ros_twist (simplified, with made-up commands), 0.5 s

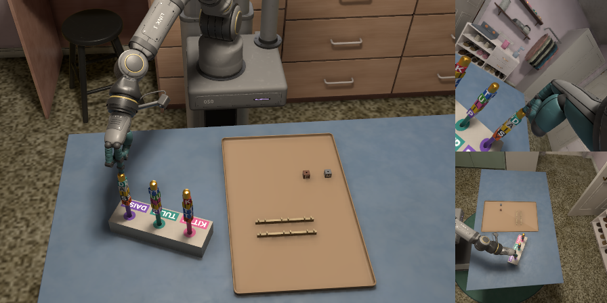R 603 -244 1032, 35 -4 -94, 88 -34 34, 0, tips 18 37 67, 14 40 105, 5 36 62. Base. Camera 1371 -81 1852, -70 5 -71, 8 100 0

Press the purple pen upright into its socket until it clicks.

twist: {linear: {x: -0.001, y: 0.000, z: 0.046}, angular: {x: 0.00, y: 0.00, z: 0.00}}
gripper: {position: 0.000}
thumb: {thumb_x: 0.000, thumb_y: 0.000, thumb_z: 0.000}
index: {index_x: 0.000, index_y: 0.000, index_z: 0.000}
middle: {middle_x: 0.000, middle_y: 0.000, middle_z: 0.000}
cmd_vel: {linear: {x: 0.000, y: 0.000}, angular: {z: 0.000}}
